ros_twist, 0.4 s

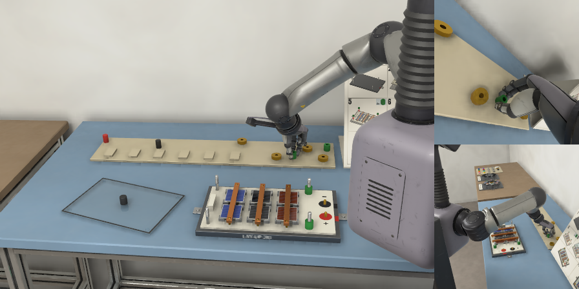R 539 -293 24, 1 -4 -100, 27 -96 4, 11, tips 13 28 104, 20 51 105, 5 50 105, -9 35 49. Base. Camera -297 663 694, 69 -57 -45, -65 -75 -5

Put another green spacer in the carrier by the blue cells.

twist: {linear: {x: -0.011, y: 0.059, z: 0.156}, angular: {x: 0.00, y: 0.00, z: 0.06}}
gripper: {position: 0.000}
thumb: {thumb_x: 0.000, thumb_y: 0.000, thumb_z: 0.000}
index: {index_x: 0.000, index_y: 0.000, index_z: 0.000}
middle: {middle_x: 0.000, middle_y: 0.000, middle_z: 0.000}
ring: {ring_x: 0.000, ring_y: 0.002, ring_z: -0.004}
cmd_vel: {linear: {x: 0.000, y: 0.000}, angular: {z: 0.000}}
